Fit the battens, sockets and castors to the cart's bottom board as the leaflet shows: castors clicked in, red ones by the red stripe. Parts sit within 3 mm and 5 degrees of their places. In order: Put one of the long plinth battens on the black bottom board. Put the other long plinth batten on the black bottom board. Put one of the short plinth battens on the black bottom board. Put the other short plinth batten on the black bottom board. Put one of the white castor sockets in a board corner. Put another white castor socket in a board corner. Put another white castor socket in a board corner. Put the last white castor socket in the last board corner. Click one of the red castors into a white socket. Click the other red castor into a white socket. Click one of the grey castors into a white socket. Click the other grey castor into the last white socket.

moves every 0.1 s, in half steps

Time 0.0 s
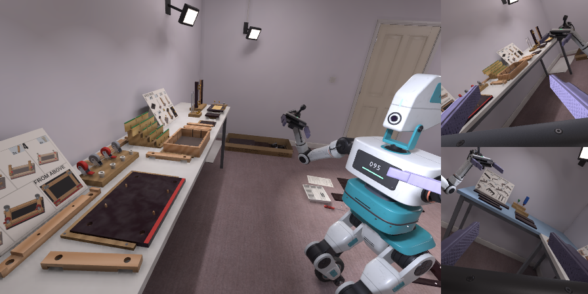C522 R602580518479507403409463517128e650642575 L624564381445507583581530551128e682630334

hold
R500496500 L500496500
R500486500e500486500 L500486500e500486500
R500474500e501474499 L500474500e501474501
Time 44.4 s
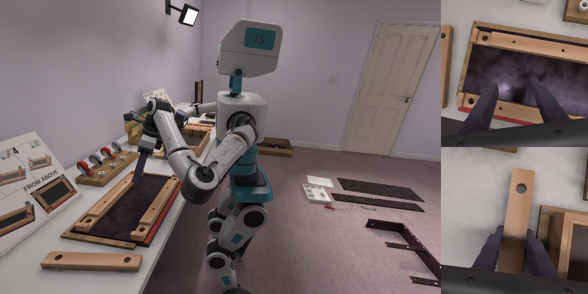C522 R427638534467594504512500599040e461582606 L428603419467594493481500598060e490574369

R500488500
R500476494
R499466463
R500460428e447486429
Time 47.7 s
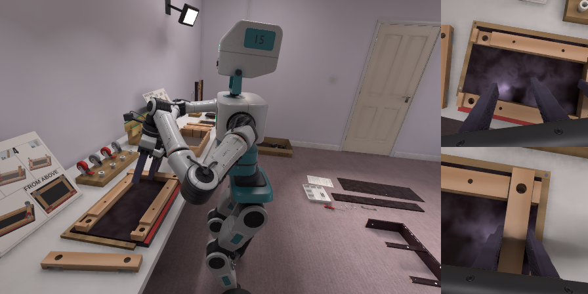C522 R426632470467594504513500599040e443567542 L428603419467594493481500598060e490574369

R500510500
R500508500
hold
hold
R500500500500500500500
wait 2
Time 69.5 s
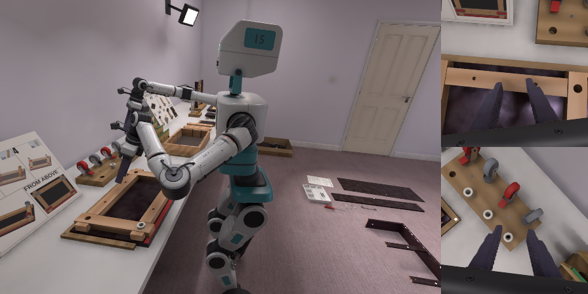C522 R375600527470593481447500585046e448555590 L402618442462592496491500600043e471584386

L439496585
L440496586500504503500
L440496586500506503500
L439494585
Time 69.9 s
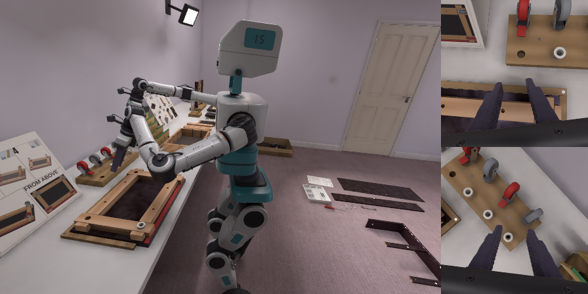C522 R375600527470593481447500585046e448555590 L390617459461592497494501600043e457583404

L439494585503504503500
L440496583503506503500
L442496582500506503500
L451496568
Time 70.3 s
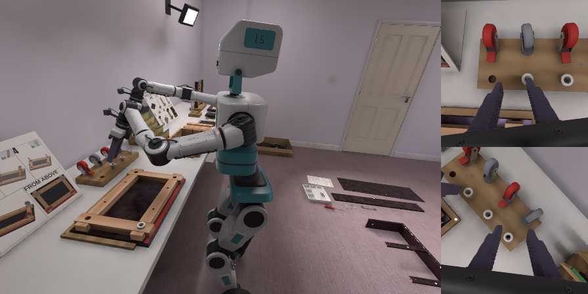C522 R375600527470593481447500585046e448555590 L376616480461592498498501600043e449578424

L465498548503502503500
L479498524503502503500
hold
hold
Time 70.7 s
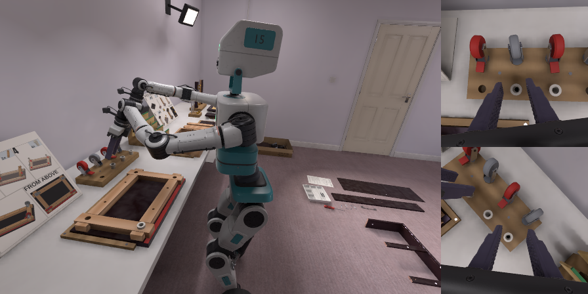C522 R375600527470593481447500585046e448555590 L372616484460592499499501600043e447575431

hold
L500514500
L500530500
L500542500501500501500
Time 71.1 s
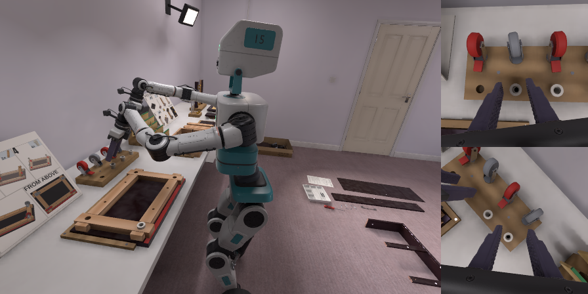C522 R375600527470593481447500585046e448555590 L372620484459591499499500600043e448577431

L500546500
L500536500
L500522500
L500510500
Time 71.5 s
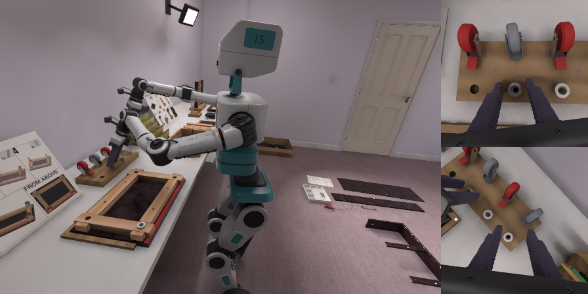C522 R375600527470593481447500585046e448555590 L372627484459591500499500600043e449581430

hold
hold
L501500501500500500460
L501500501500500500460
L500500500500500500460
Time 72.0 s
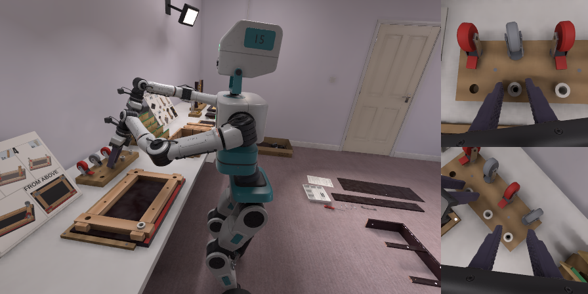C522 R375600527470593481447500585046e448555590 L372627484459591500499500600030e449581430

L500500500500500500470
hold
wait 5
L500492500
L500482500
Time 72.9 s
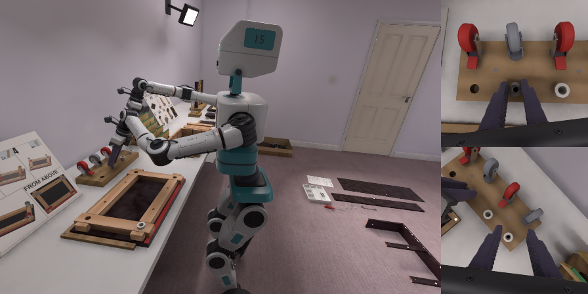C522 R375600527470593481447500585046e448555590 L372627484459591500499500600024e449581430

L500470500
L500460494
L508458464
L518466427
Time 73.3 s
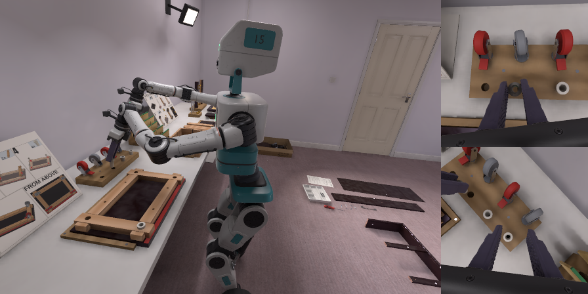C522 R375600527470593481447500585046e448555590 L373618479458591500499500600024e448577427

L524478404
L525492397e530516414
L527500392
L526500391
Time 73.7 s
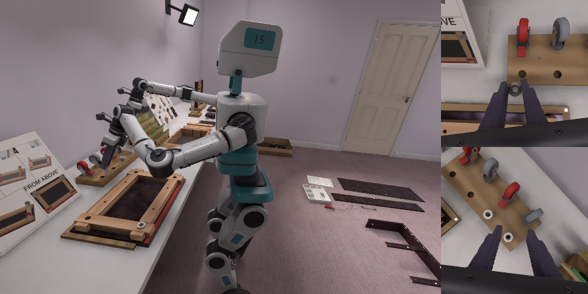C522 R375600527470593481447500585046e448555590 L378616458458591500499499600024e455580407

L524500392
L526500394
L526500394
L526500391
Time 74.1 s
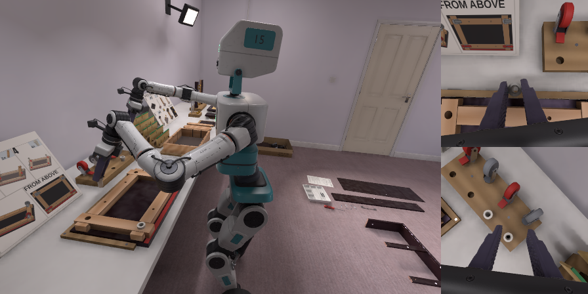C522 R375600527470593481447500585046e448555590 L384616431459591500499500600024e466581389

L526502391
L526500394
L526500394499502499500
L525500397
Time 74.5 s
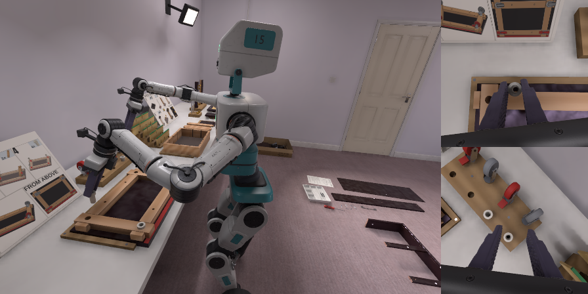C522 R375600527470593481447500585046e448555590 L390616407459591500500500600024e480579376

L522500408
L518502424
L509508457
L503514489
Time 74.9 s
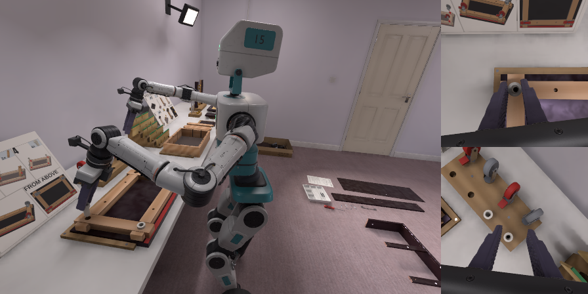C522 R375600527470593481447500585046e448555590 L393617394459591500500500600024e489576370

L499510501
hold
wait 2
L501502499
L501506499501498501500
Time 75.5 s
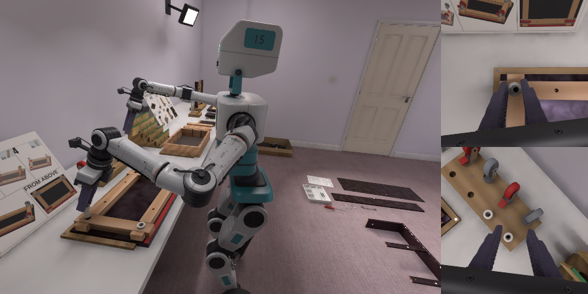C522 R375600527470593481447500585046e448555590 L393618394459591500500500600024e489577370

L501508499
L501510499
L500512500
L500512500
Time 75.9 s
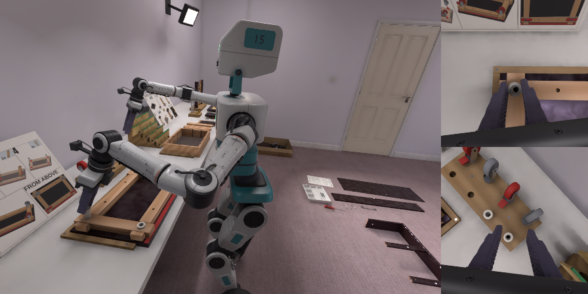C522 R375600527470593481447500585046e448555590 L393620394459591500499500600024e490577370

L500510500
L500510500
L500512500
L500512500
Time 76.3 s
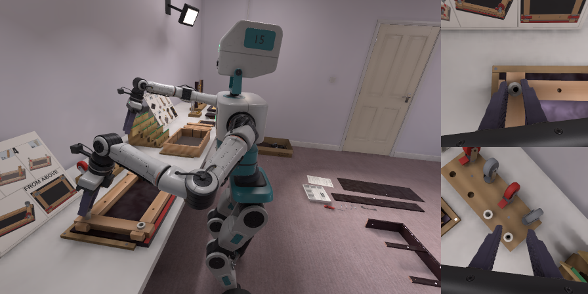C522 R375600527470593481447500585046e448555590 L393622394459591500499500600024e490578370

L500510500
L500510500
L500512500
L500512500
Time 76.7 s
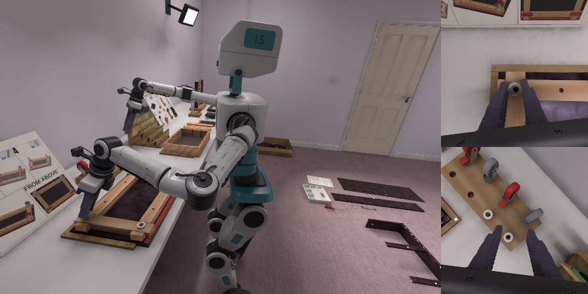C522 R375600527470593481447500585046e448555590 L393625394459591500499500600024e491579370

L500510500
L500510500
L500512500
L500510500
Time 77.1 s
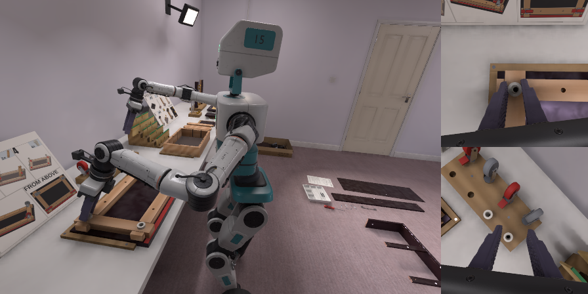C522 R375600527470593481447500585046e448555590 L393628394459591500499500600024e491580370

hold
hold
R501516499 L500504500499500499516
R506532497 L500502500
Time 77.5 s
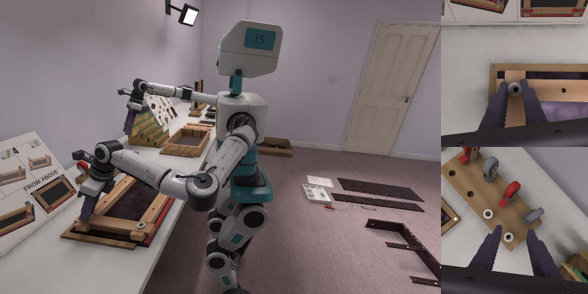C522 R375601527470593481447500585046e448555590 L393628394458591500499500600024e491580370

R510554496 L500488500
R513568496 L501466501500500500505
R513558496 L508440506500500497500
R509538498 L516420512500500494504
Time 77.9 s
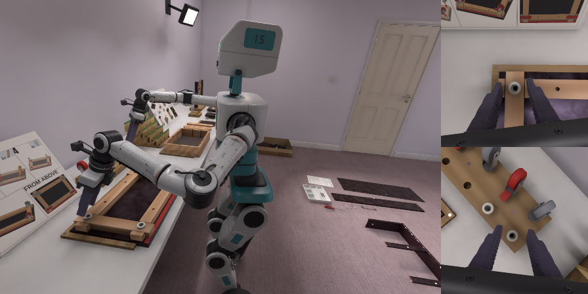C522 R378615526470593481447500585046e449561593 L395618394460592499498500600048e490578370

R504520499 L520412519500500492500
L520416519500500492500
L518434517502500493500
L512458511500500494500
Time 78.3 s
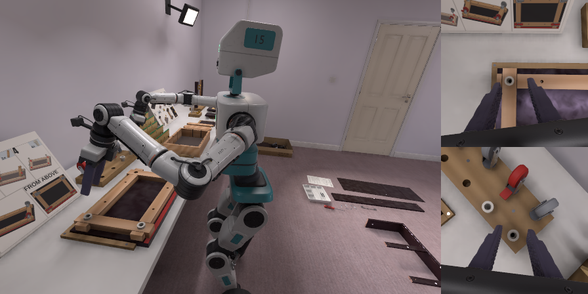C522 R378616526470593481447500585046e450563593 L398603398464593500498500600048e485572371

L507480505
L501496501499500499503
L499500499500500500500
hold
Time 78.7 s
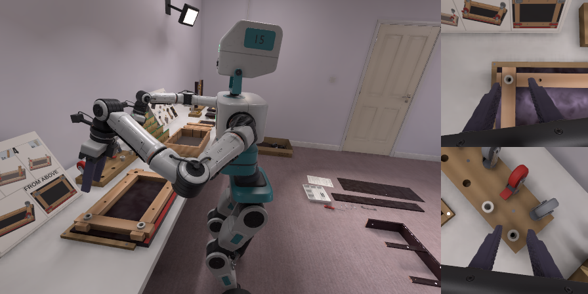C522 R378616526470593481447500585046e450563593 L399600399466594500499500600051e483571372

hold
hold
R500514500
R500528500500498500500
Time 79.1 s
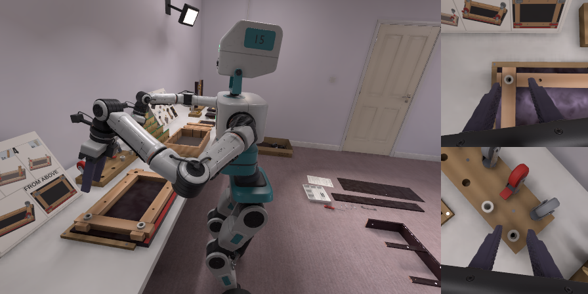C522 R378617526470593481447500585046e450563593 L399600399466594500499500600051e483571372

R501540501
R500542500
R500534500
R500522500
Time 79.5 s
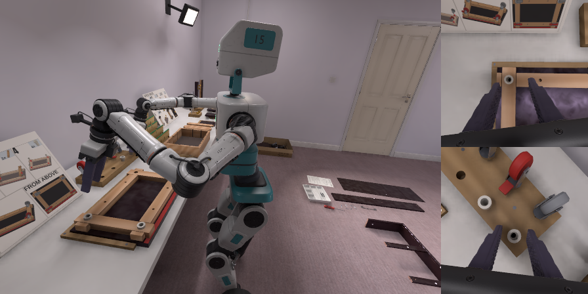C522 R378626526470593481446500584046e450567593 L399600399466594500499500600051e483571372

hold
R500502500
R500500500500500500460
R500500500500500500460
R500500500500500500460
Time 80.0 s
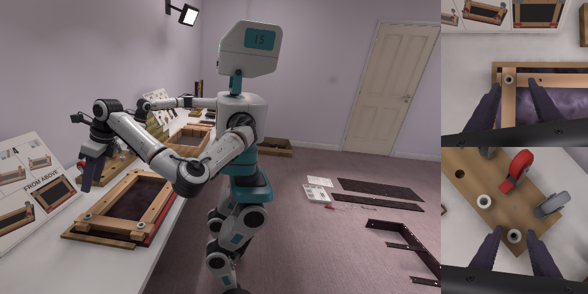C522 R378627526470593481446500584042e450567593 L399600399466594500499500600051e483571372

R500500500500500500460
R500500500500500500475
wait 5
R500492500
R500482500
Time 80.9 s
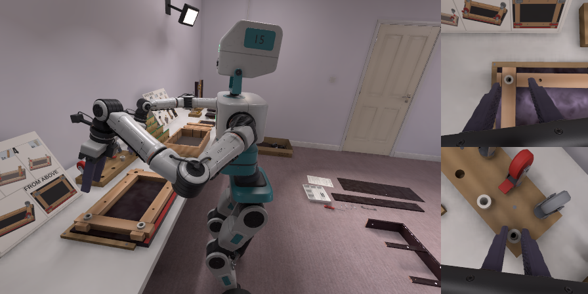C522 R378626526470593481446500584025e450567594 L399600399466594500499500600051e483571372

R500470500
R504462496
R528464477
R555474456
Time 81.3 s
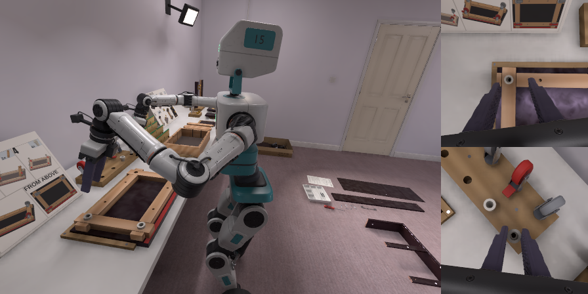C522 R381619524470593481446500584025e450564594 L399600399466594500499500600051e483571372

R568484444
R577492439
R578496438
R578498438
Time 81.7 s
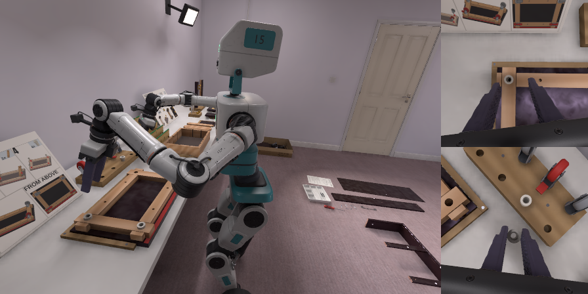C522 R397616510469593481446500584025e449563591 L399600399466594500499500600051e483571372

R577500436
R577500436e485494462
R578498438e484490455
R578498438e484494452
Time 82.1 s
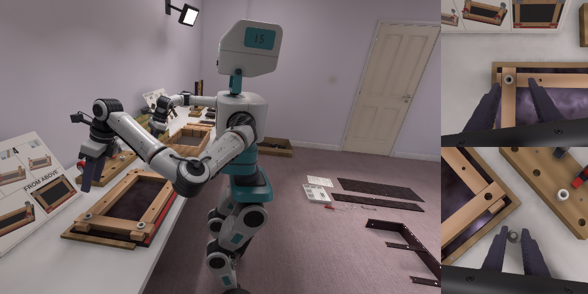C522 R415616496469593481446500584025e445562583 L399600399466594500499500600051e484571372

R577500436e484496447
R576498437
R578498438
R578498438
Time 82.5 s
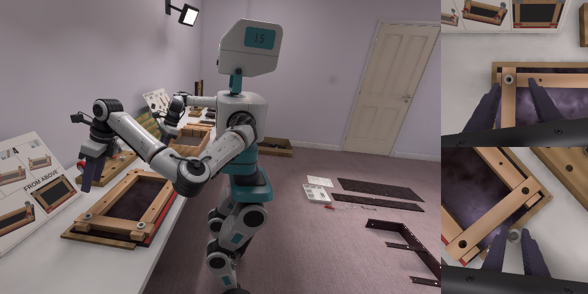C522 R432616482470593481446500584025e442561569 L399600399466594500499500600051e484571372

R576498437
R574500439
R565500447499500499500
R552500459
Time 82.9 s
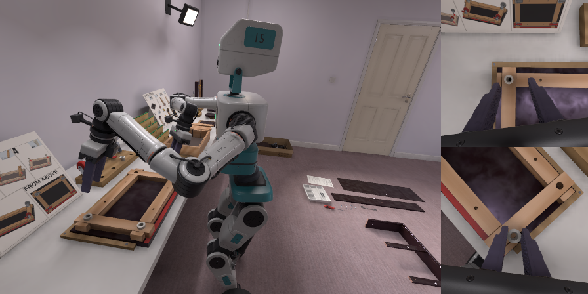C522 R448616469470593481446500584025e442560551 L399600398466594500499500600051e484571372

R531506478
R510512493
R500510500
hold
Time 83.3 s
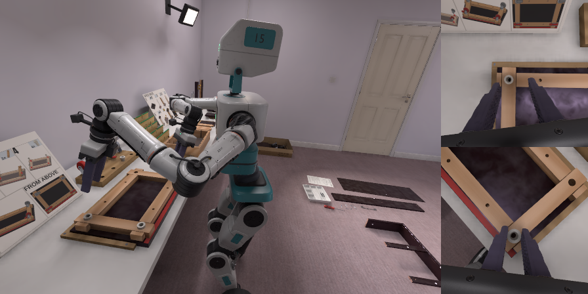C522 R452617466470593481446500584025e442561547 L399600399466594500499500600051e484571372

hold
hold
R500502500
R499506499501502501500
R499510499
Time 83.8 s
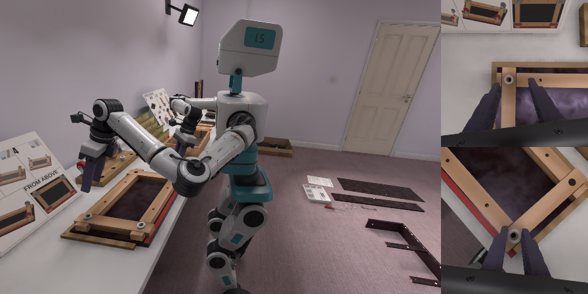C522 R452618466470593481446500584025e442561547 L399600399466594500499500600051e484571372

R500510500499500501500
R500510500
R499512501
R500512500
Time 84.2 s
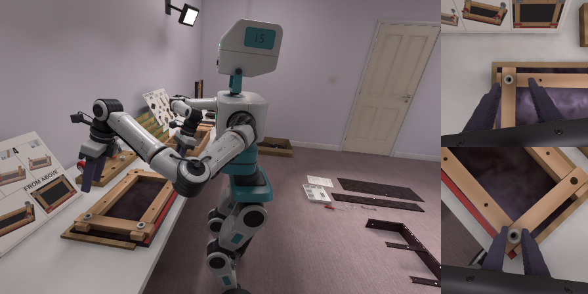C522 R452621465469593480447500585025e442562547 L399600399466594500499500600051e484571372

R500510500
R500510500
R501512501
R500512500
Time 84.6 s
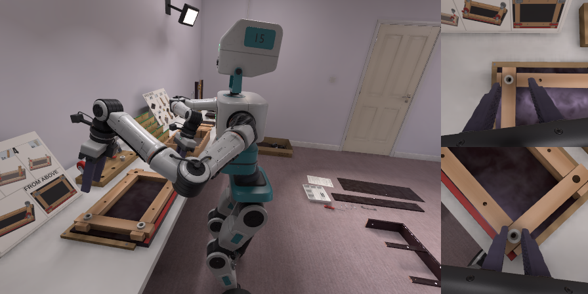C522 R452623466469593480447500585025e442563547 L399600399466594500499500600051e484571372

R500510500
R500510500
R500512500
R500512500
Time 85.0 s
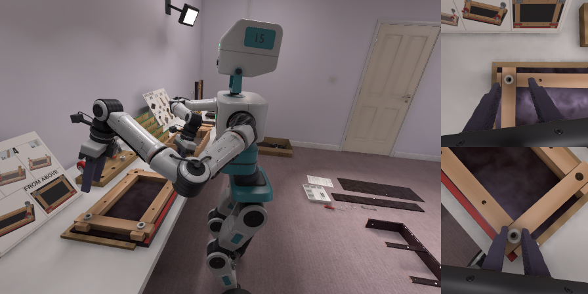C522 R452626466469593480446500584025e442565547 L399600399466594500499500600051e484571372

R500510500
R500510500
R500510500
hold
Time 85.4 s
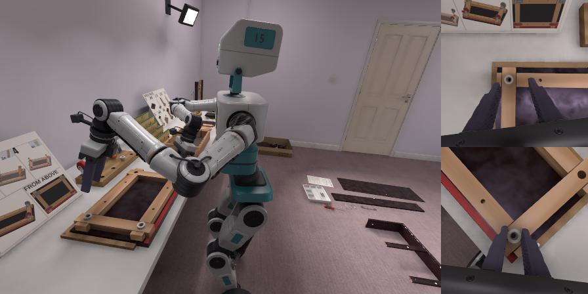C522 R452628465469593480447500585025e442566547 L399600399466594500499500600051e484571372

hold
R500500500500500500500
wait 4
R500500500500500500515
hold
hold
